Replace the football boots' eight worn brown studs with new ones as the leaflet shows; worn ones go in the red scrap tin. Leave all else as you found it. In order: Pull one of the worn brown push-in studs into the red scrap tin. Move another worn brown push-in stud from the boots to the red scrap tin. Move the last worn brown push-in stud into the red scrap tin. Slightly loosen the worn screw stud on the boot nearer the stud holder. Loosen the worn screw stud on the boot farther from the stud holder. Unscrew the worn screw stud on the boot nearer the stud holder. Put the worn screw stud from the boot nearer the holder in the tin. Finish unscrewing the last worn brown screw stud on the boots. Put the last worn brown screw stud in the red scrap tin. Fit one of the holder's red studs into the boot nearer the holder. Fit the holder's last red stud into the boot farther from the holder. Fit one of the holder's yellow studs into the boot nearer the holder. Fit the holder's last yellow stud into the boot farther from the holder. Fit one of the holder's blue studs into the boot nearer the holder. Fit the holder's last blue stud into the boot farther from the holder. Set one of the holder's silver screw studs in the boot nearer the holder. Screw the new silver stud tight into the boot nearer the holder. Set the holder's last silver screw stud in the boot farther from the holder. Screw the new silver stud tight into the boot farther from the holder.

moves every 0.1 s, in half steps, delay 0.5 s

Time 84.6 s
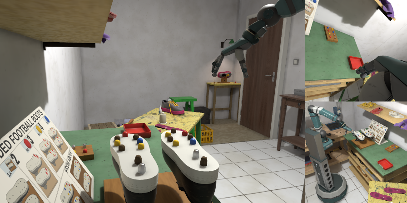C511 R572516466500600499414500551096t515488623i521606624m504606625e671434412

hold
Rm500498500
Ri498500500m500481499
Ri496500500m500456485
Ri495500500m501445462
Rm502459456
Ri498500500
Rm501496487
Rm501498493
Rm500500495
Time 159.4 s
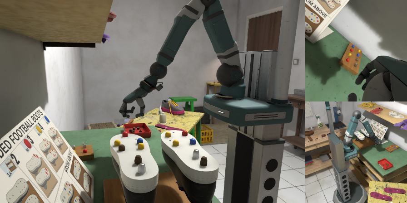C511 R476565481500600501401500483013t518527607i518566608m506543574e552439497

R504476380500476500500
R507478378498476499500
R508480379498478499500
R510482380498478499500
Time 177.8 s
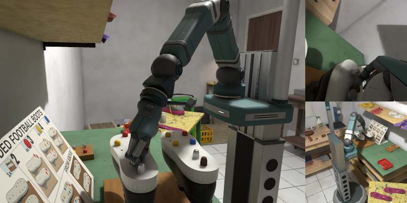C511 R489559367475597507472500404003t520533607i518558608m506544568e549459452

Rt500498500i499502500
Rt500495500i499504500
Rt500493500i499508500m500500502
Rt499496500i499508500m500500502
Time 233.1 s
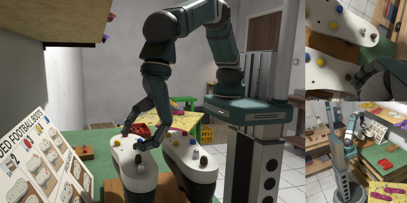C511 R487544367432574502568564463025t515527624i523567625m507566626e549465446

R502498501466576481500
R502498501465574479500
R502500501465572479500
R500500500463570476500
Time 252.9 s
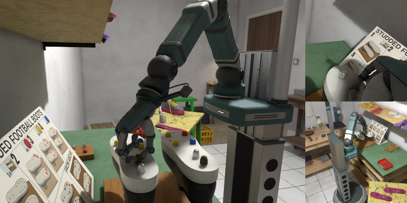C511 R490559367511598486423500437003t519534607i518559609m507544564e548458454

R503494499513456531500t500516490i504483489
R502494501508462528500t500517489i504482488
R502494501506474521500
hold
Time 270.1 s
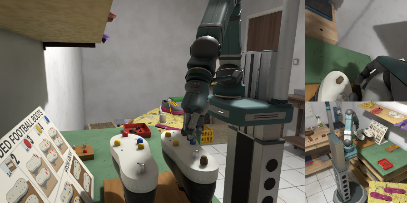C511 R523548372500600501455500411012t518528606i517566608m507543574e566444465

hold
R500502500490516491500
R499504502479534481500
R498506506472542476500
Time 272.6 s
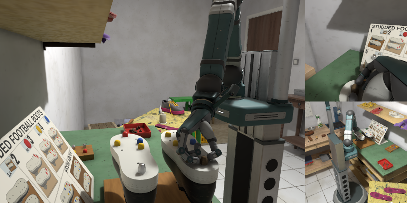C511 R527559365525577441408500461012t518528606i517566608m507543574e562449456

Rt500501499i500497499
Rt501507496i502491495m500500498
Rt501513492i503485491m500500497
Rt502516491i504483489m500500497
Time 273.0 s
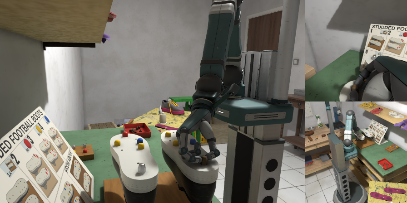C511 R526558365525577441408500461004t518533607i518559608m507543574e562449457

R500500500502498501500i504482489m500500497
R500498500511492505500t502517491m500500497
R501496498522484511500m500500497
R501496498530474518500t502517490i504482488m500500497
R501494496533468521500
R501494496533464523500m500500497
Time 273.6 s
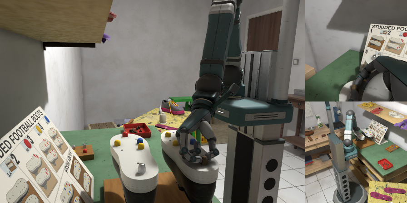C511 R526559365525577441408500461003t518534606i519559608m507543571e562449457

R501496498528462524500
R501496498526460525500
R501496498524460524500m500501498
R501496498521458526500
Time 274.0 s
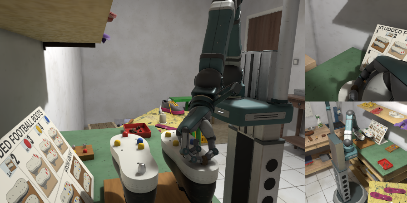C511 R526559365525586455413500451003t518533607i518558609m507543568e563449457

R503496499519456527500
R503496499514456528500
R503496499513456527500
R502496501512456529500
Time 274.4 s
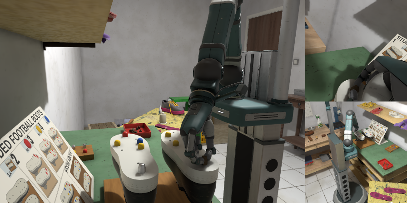C511 R526559366518596481429500430003t519533607i518558609m507543565e563449457

R502496501509458530500
R502496501506462527500
R502496501503470524500
R500496500502482515500
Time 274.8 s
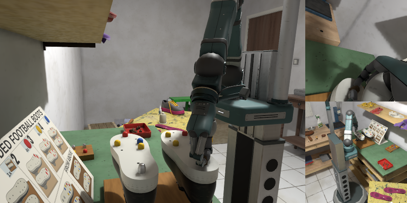C511 R526559366503600498454500411003t519533607i518558609m507544563e563450455

hold
hold
Rt499514492i502486491
R497496501499504497500t500505498i501495498
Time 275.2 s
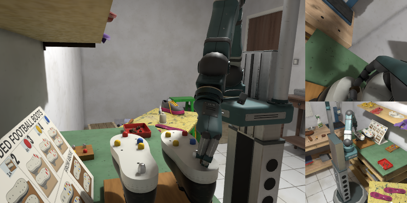C511 R526558366482598504482500402003t520533607i518558609m507544563e564450455

R497494501498518487500t500499500i499501500
R497492501494536473500t501496501i498503500
R497490503486560458500t500494501i499506500
R496492505477578447500t499493500i498508500m500499505
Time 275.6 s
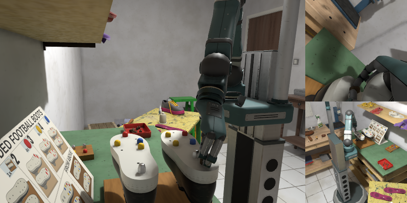C511 R526558365476597503490501400003t520533607i518558609m507544563e564450455

R496496507467586444500t498498498i498506499m500500506
R496500507458584447500m500500506
R498502508452574453500m499500506
R500504506449562461500t499501500m499499505
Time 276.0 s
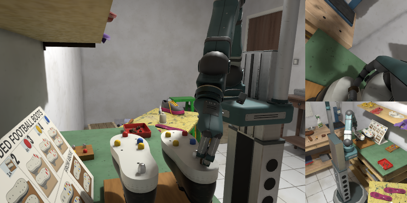C511 R525558366485599503478500402005t520532608i519558609m507544563e564449455

R501508504456544472500
R499512504466528481500m500500502
R499512502482514490500
R500510500
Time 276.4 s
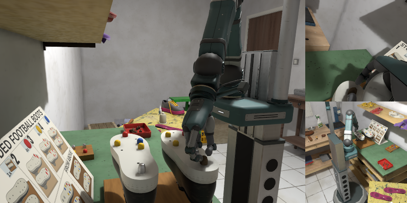C511 R526556366519596479428499431013t518527606i517566608m507544569e563448458

R500506500
hold
hold
hold
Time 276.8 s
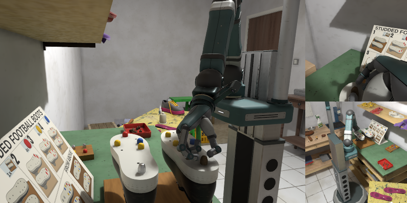C511 R527557365525579444409500459012t517528606i517567608m506543574e563449458

Rt500505500i500495500
hold
Ri501495500
Ri501495500
Ri500495500
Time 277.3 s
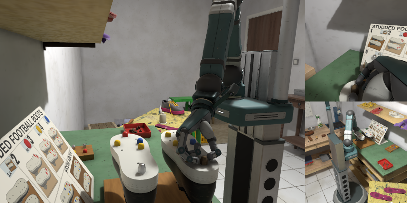C511 R527559365525577441408500461012t517528606i517567608m506543574e562449457

Rt500498500i500495500
Ri500499500
Rt501505497i501494496m500500499
Rt502513493i503488492m500500497
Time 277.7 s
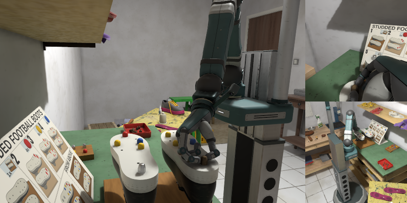C511 R526559365525577441408500461006t517532607i518562608m506543574e562449457

Rt502517491i503484489
R500498500505496504500m500500497
R501494498516488509500t502516492i501482489m500500497
R501494496525478514500t502515493i501484490m500500497
R499494496532472518500t502516491i502482488m500500497
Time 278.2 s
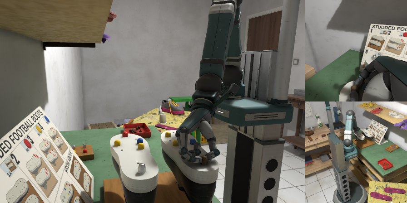C511 R526558365525577441408500461004t517532606i518559608m506543574e562449457

R501494498533466521500m500500497
R501496498533462523500t502515491i504484490m500500497
R501496498528460523500t501516490i503483488m500500497
R501496498524460524500t501516491i503484490m500500497
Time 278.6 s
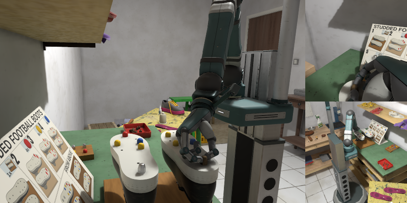C511 R526559365525580446409500458003t518534606i520559609m506543570e562449457

R501496498521458526500t501511493i503488492
R501496498519458527500t500508495i501490494m500501498
R503496497517456526500t500507496i499491495
R503498497514456528500m500502499
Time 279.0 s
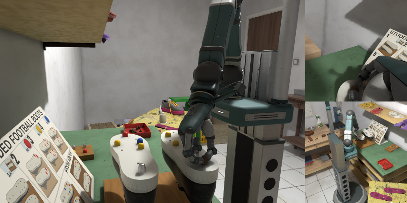C511 R526559365522593472422500438003t518533607i518558609m506543566e563449457

R502498501512456529500m500501500
R502498501509456530500
R502498501508460528500t500510495i502490494
R502498501505466525500t500512493i503488492
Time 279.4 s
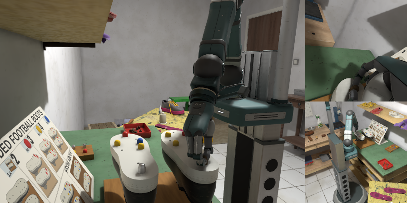C511 R526559366510599493443500418003t518533607i522558609m506544563e563450456

R500498500503476518500t500513492i503487491
R502498501501488509500t500513493i501487492
R502498501t500511494i499489494
Rt500509495i499491495
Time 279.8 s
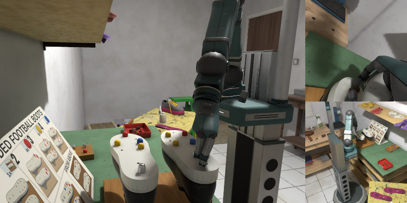C511 R526558366490599503472500404004t519533607i518558609m506545562e564450455

Rt500510494i497490494
Rt501509495i499491495
R497496501t501512493i502488492
R497490501t501510494i502490493
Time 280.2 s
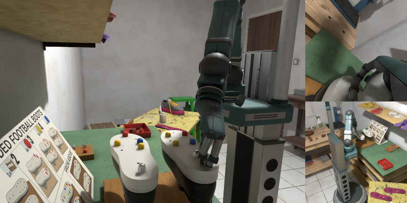C511 R525558365476597503490500401004t518533607i521558608m506545563e564450455

R497482501t501512493i503488492
R497472501497506497500t501513492i503487491
R499464502496510492500t500515491i502485490
R502468501499514489500t501515491i501486491
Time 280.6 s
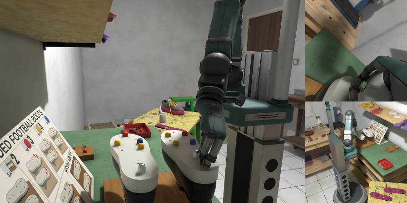C511 R526558366476597503490500401004t518533607i518558609m506545563e564450455

R499472504500516487500t501512494i501489495
R489482530499516491500t499499503i499500504m500498512
R478488562499516496500t499501503
R466490588499516497500t499503502
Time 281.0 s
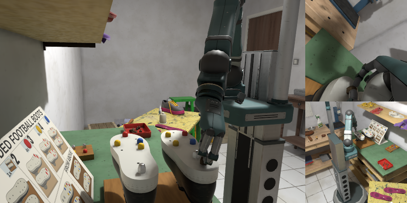C511 R525556365477597503488500401001t519535606i521556608m506545563e565449457

R464492589501516498500t500503500i500499500
R476498557501510498500t501504497i501496497m500500497
R489500522t501502498i501497498
hold
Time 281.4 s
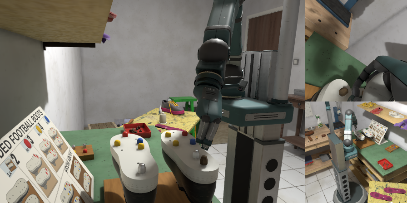C511 R525550368484599503478500402000t518540605i520550606m506544565e566446460

Rt500502499m500500497
R502500494499502497500t500501499i500499499m500500498
R506500481497504495500t500496500i499505500m500500501
R511500466496506492500t500490501i498512500m500500504
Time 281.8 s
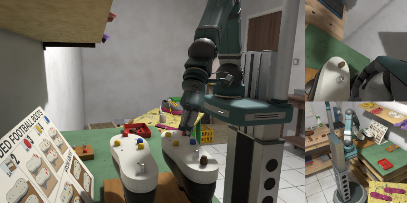C511 R520549383486599504468500405000t517540607i519552609m506543574e567441470

R516500450497508491500t500489501i498514500m500501505
R519500445495508488500t500491501m500500502
R521500446495508488500t500496499m500500501
R521500454495508490500
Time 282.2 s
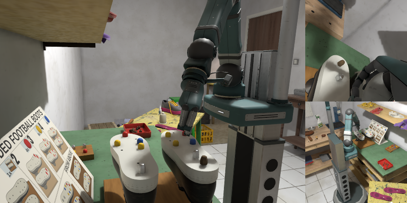C511 R519549383487599504467500406000t518540606i520551608m506543569e566441470

R518500464497506491500
R512500476497504495500
R505500489499502497500
hold
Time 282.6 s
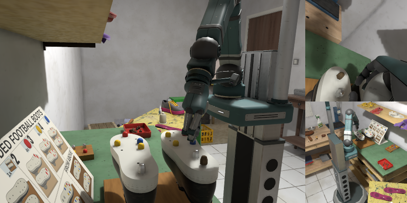C511 R522549374494600502462500407010t518529607i518565608m506543574e566444464

hold
R499502502488518490500
R499504504479534481500
R501506504472542476500
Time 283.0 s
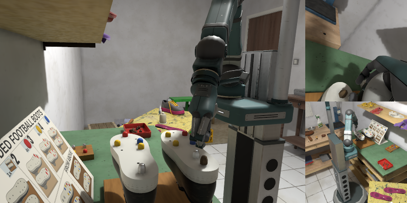C511 R525549367499600500458500409012t518528606i518566608m506543574e565446460

R501506504472542475500
R499508504470540474500
R497508503470540474500
R499508504471538472500
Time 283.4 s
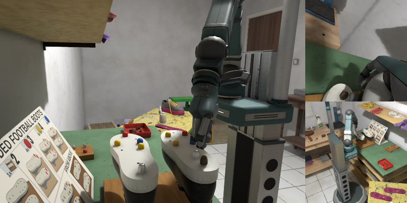C511 R526549366502600497454499411012t518528606i518566608m506543574e565446460

R501508504471536472500
R499508504469536471500
R499510504471532472500
R499520502481520481500
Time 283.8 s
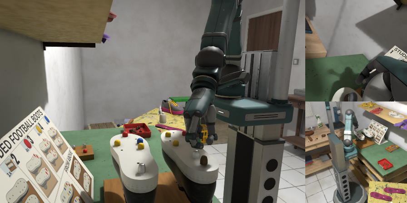C511 R526550366516595475429493430012t518528606i518566608m506543574e565445462

R500532500
R500534500
R500528500
R499514502
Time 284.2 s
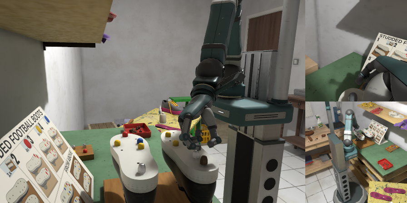C511 R527551365524583450412496453012t518528606i518566608m506543574e565446461

R499506502
hold
hold
Rt500505500i500495500
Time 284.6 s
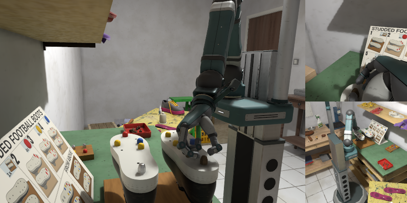C511 R527556365525576441408500461012t518528606i518566608m506543574e563448458

hold
Ri501495500
Ri501495500
Ri501495500
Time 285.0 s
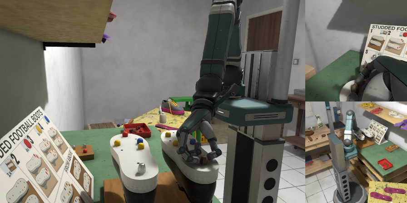C511 R527559365525576441408500461012t518528606i518566608m506543574e562449457

Rt500501500i499500500
Rt500503500i500501499
Rt500502500
Rt500503498i501493497m500500499
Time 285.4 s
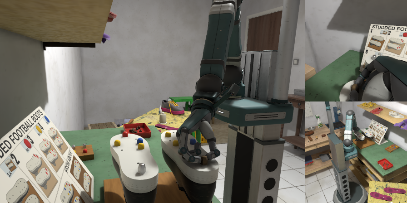C511 R527559365525576441408500461005t518533606i518561608m506543574e562449457

Rt501506497i502489496m500500497
R500498500502498501500
R500498500513492506500t501508496i502489495m500500497
R501496498524482512500t501510494i502488493m500500497
R501494496530474518500t501512493i502487492m500500497
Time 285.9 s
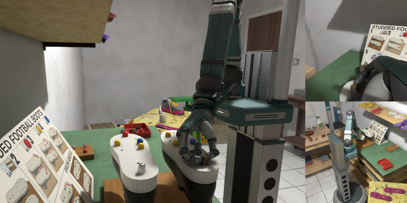C511 R527559365525576441408500461003t518535606i518561608m506543574e562449457

R501492496533468521500t501514492i502485491m500500497
R501492496535462523500t501515491i501484490m500500497
R501494496532460525500t501516490i501483489m500500497
R501494496528458525500t502518489i502482488m500500497
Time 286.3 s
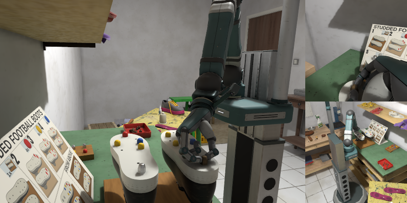C511 R526559365525580446410500457003t518534607i519559608m506543570e562449457

R501496496523456526500t502516491i502483490
R501500496521456527500t501512493i501487492m500501498
R501500498518454529500t501512493i502487493
R503500499516454528500t500509495i502491495
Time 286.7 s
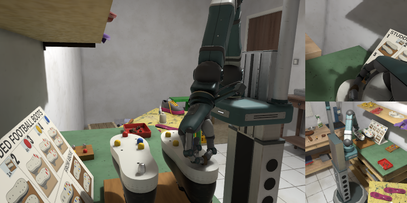C511 R526559366522594473422500437002t518534606i520559609m506543566e563449457

R503498499514456529500m500501499
R503498499511456531500
R503498499509456532500
R503498499506460529500
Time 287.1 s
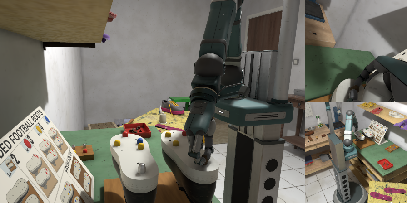C511 R526558366508599494445500416003t519534607i518559609m506544564e563449456

R503498499503468524500i502490495
R502498501502482515500
Ri501491495
hold
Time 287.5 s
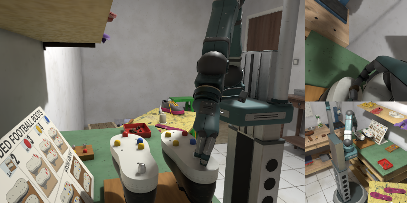C511 R526558366487599503475500403003t519534607i519559609m506545562e564450455

R500500500500500500500
Ri502490494
R498492499i502491495
R497484501501502498500
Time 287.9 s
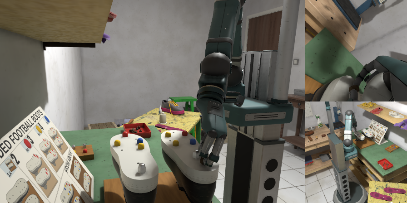C511 R525558366472596501494500400003t518534607i520558609m506545562e565449456

R499476502499506496500
R499472502499512491500
R500470500498516487500
R498472506498518487500
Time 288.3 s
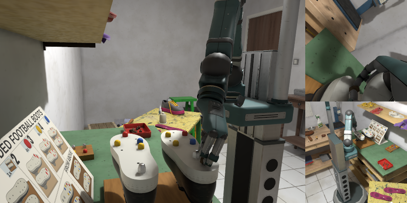C511 R526558366472596501494500400004t518534607i519558609m506545562e565449456

R489480530499516491500
R477488560499516496500
R467492586501516498500
R459492598501520498500
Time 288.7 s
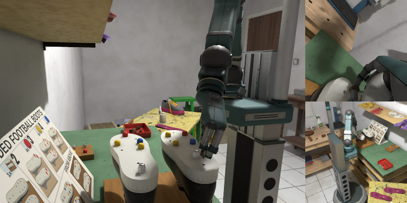C511 R526553366477597502489500401003t518534607i519558609m506545562e565448458

R455494605501522498500i501490495
R454496607501522498500t501512493i501489493
R452498607501524498500t501513492i502487492
R452498607501526498500t501515491i502485491
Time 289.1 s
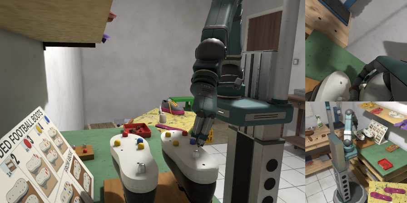C511 R523549374483598503477499403003t518534607i519558609m506545562e566444463

R453500609499528497500t501517490i502484489
R453502611499528497500t501518489i499483488
R455504612501528498500
R457506612501530498500t504518489
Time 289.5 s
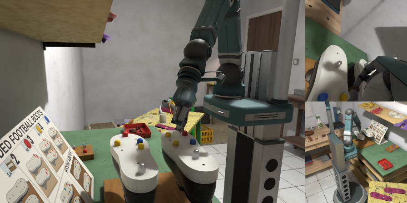C511 R515548395485599505462499407004t518534607i518559609m506545562e567439475

R458508613499532497500
R460510613499532497500
R462514614499534497500
R464516615499534497500
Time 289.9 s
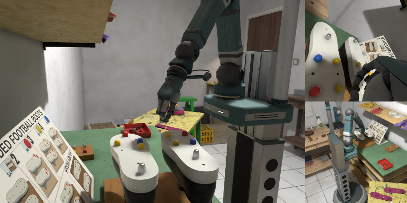C511 R507548417488599507445499417003t516534606i520558609m506545562e570436485

R467518618499536497500
R469518618498536499500
R472522617498536499500
R474524618498536499500
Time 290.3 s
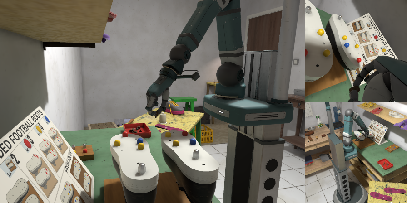C511 R500550439492599507428499431003t517534607i519558609m506545562e572434492

R478528619499538497500
R479532619499538497500
R478536617498538499500
R480538617498538499500
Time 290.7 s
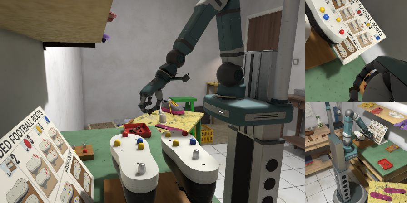C511 R495554461495600507412499452003t517534607i519558609m506545562e573434496

R483540616498538499500
R485544615498536499500
R484548612497536501500
R482550612497534501500
